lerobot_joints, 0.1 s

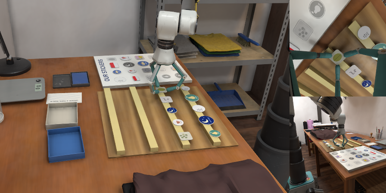R joints 45 54 -79 120 53 -80 -34, 429 -214 1, 0 0 -100, -19 98 0, 39, tips 0 -26 166, 24 13 167, -22 12 167. Torso joints 412. Base. Camera 820 834 636, -26 -83 -50, -96 27 6
{"j1.pos": 44.7, "j2.pos": 53.6, "j3.pos": -79.3, "j4.pos": 119.7, "j5.pos": 52.8, "j6.pos": -80.3, "j7.pos": -34.3, "grip.pos": 23, "thumb_x.pos": 0.0, "thumb_y.pos": -26.0, "thumb_z.pos": 166.3, "index_x.pos": 23.6, "index_y.pos": 13.0, "index_z.pos": 167.2, "middle_x.pos": -22.1, "middle_y.pos": 12.5, "middle_z.pos": 166.7, "t1.pos": 412.1, "forward.pos": 0.0, "left.pos": 0.0, "turn_left.pos": 0.0}

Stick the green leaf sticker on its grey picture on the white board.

{"j1.pos": 44.8, "j2.pos": 53.6, "j3.pos": -79.3, "j4.pos": 119.8, "j5.pos": 53.0, "j6.pos": -80.4, "j7.pos": -34.3, "grip.pos": 14, "thumb_x.pos": 0.0, "thumb_y.pos": -15.8, "thumb_z.pos": 162.2, "index_x.pos": 10.5, "index_y.pos": 6.0, "index_z.pos": 161.1, "middle_x.pos": -11.0, "middle_y.pos": 6.6, "middle_z.pos": 161.5, "t1.pos": 412.1, "forward.pos": 0.0, "left.pos": -0.1, "turn_left.pos": 0.0}
